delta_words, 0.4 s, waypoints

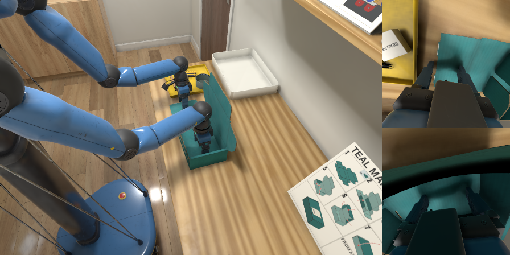R 30 852 637, 0 100 0, 29 0 -96, 94. L -55 852 921, 2 100 -8, 29 -8 -95, 61. Base. Camera 867, -1 75 66, 100 2 0

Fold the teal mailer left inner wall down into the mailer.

R left 1 down 14 tipleft 1 L right 6 down 5 near 12 tipnear 1 close 1 B500500500
